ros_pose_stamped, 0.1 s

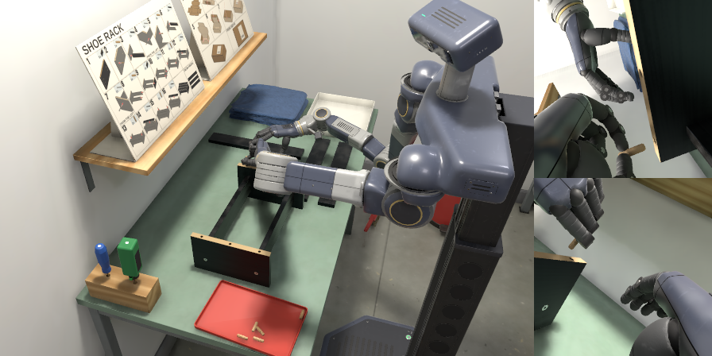R 564 -331 113, 46 36 -81, 75 33 58, 80, tips 15 -1 124, 21 94 125, 4 95 125, -13 95 122, -28 96 107. L 602 -204 171, 88 -24 -42, 25 97 -3, 0, tips 18 -36 106, 20 -53 108, 7 -45 62, -10 -43 56, -22 -41 51. Base. Camera 153 1005 1093, 23 -75 -62, -96 -30 0
right_pose: {position: {x: 0.5636, y: -0.3311, z: 0.1132}, orientation: {x: 0.503, y: 0.807, z: 0.290, w: 0.107}}
right_gripper: {position: 0.0803}
right_thumb: {thumb_x: 0.0153, thumb_y: -0.0007, thumb_z: 0.1241}
right_index: {index_x: 0.0207, index_y: 0.0945, index_z: 0.1254}
right_middle: {middle_x: 0.0041, middle_y: 0.0947, middle_z: 0.1252}
right_ring: {ring_x: -0.0126, ring_y: 0.0953, ring_z: 0.1219}
right_little: {little_x: -0.0275, little_y: 0.0960, little_z: 0.1066}
left_pose: {position: {x: 0.6016, y: -0.2044, z: 0.1705}, orientation: {x: 0.098, y: 0.836, z: -0.078, w: 0.535}}
left_gripper: {position: 0.0000}
left_thumb: {thumb_x: 0.0176, thumb_y: -0.0360, thumb_z: 0.1062}
left_index: {index_x: 0.0205, index_y: -0.0534, index_z: 0.1079}
left_middle: {middle_x: 0.0066, middle_y: -0.0448, middle_z: 0.0624}
left_ring: {ring_x: -0.0101, ring_y: -0.0431, ring_z: 0.0561}
left_little: {little_x: -0.0216, little_y: -0.0414, little_z: 0.0509}
base: {forward: 0.0000, left: 0.0000, turn_left: 0.000}

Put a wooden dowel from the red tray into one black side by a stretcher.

right_pose: {position: {x: 0.5636, y: -0.3310, z: 0.1135}, orientation: {x: 0.503, y: 0.808, z: 0.289, w: 0.107}}
right_gripper: {position: 0.0805}
right_thumb: {thumb_x: 0.0153, thumb_y: -0.0005, thumb_z: 0.1241}
right_middle: {middle_x: 0.0041, middle_y: 0.0939, middle_z: 0.1252}
right_ring: {ring_x: -0.0126, ring_y: 0.0951, ring_z: 0.1220}
right_little: {little_x: -0.0274, little_y: 0.0962, little_z: 0.1069}
left_pose: {position: {x: 0.6032, y: -0.2096, z: 0.1664}, orientation: {x: 0.111, y: 0.833, z: -0.076, w: 0.536}}
left_gripper: {position: 0.0001}
left_thumb: {thumb_x: 0.0176, thumb_y: -0.0449, thumb_z: 0.1013}
left_index: {index_x: 0.0210, index_y: -0.0445, index_z: 0.1019}
left_middle: {middle_x: 0.0066, middle_y: -0.0448, middle_z: 0.0623}
left_ring: {ring_x: -0.0104, ring_y: -0.0429, ring_z: 0.0557}
left_little: {little_x: -0.0210, little_y: -0.0409, little_z: 0.0516}
base: {forward: 0.0001, left: 0.0001, turn_left: 0.000}
